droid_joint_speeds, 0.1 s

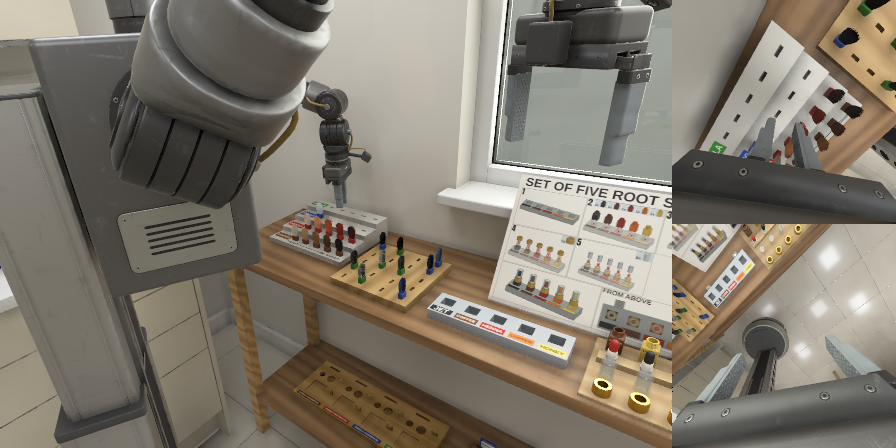R joints -30 140 50 117 -74 40 157, 431 -324 471, 0 0 -100, 0 -100 0, 110. L joints 92 57 -116 95 -64 -1 -93, 496 448 128, 3 -2 -100, -65 -76 0, 25. Torso joints 827. Base. Camera 54 -639 584, 33 85 -41, 92 -38 -6

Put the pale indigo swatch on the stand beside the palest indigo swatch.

[-0.01, 0.00, -0.01, -0.02, 0.00, 0.00, -0.02, 0.00, -0.19, -0.46, 0.22, -0.08, -0.04, -0.12, 1.14, 0.78, 0.000, 0.000, 0.000, 0.00]
